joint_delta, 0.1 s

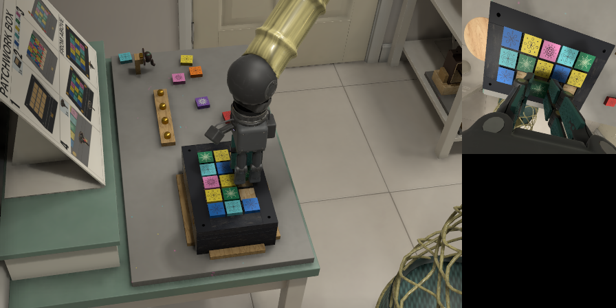R joints 136 2 48 96 -39 -59 42, 682 144 931, 0 0 -100, 32 -95 0, 30. Torso joints 487. Camera 612 1012 1916, 8 -67 -74, -99 -15 3

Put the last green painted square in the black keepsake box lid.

R496497497503498509502496
